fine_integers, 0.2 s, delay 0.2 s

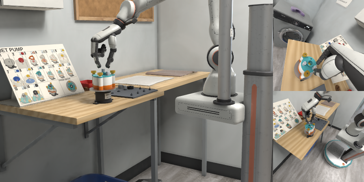R 454 381 1027, 2 5 -100, 42 91 6, 7, tips 21 46 177, 22 87 179, 9 62 105, -14 57 94, -30 55 84. Base. Camera -777 1357 1174, 71 -68 -18, -70 -72 -2
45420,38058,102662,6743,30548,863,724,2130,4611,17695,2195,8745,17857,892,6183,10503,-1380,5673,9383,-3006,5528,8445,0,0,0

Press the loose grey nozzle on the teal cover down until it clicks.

45502,38244,102588,6742,30547,862,45,2139,5566,17694,2337,7670,17861,856,6194,10480,-1387,5670,9367,-2985,5538,8440,-5,-4,2
